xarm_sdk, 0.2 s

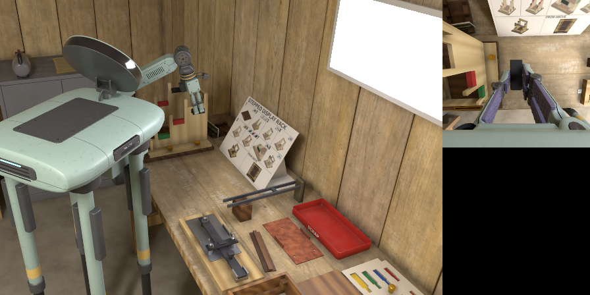R 680 -51 284, 19 -18 -97, -67 -75 1, 21. Base. Camera -869 -853 1051, 80 35 -48, 42 -91 4
arm.set_servo_cartesian([680.5, -50.8, 284.1, 179.5, -15.2, -41.6])
arm.set_gripper_position(151)
base.move(0.0, 0.0, 0.0)

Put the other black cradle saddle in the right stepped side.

arm.set_servo_cartesian([724.6, -16.4, 290.1, 180.0, -15.3, -41.2])
arm.set_gripper_position(89)
